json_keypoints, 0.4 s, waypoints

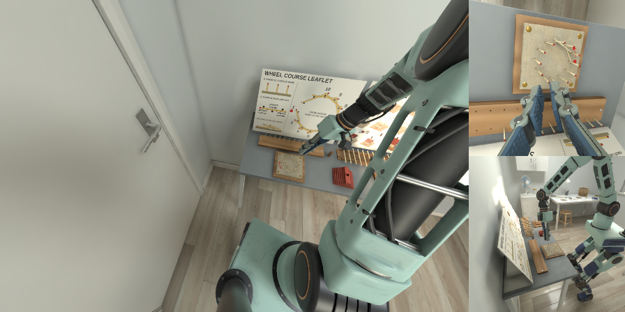R 461 85 105, -9 31 -95, -59 75 31, 13. Camera -19 168 649, 48 26 -84, 47 -88 0
{"arm": {"points": [471.8, 47.4, 218.4, 470.2, 72.8, 100.0, 451.0, 97.1, 109.9]}}

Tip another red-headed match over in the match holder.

{"arm": {"points": [534.1, 3.5, 198.2, 531.7, 62.4, 92.3, 500.7, 69.0, 101.9]}}
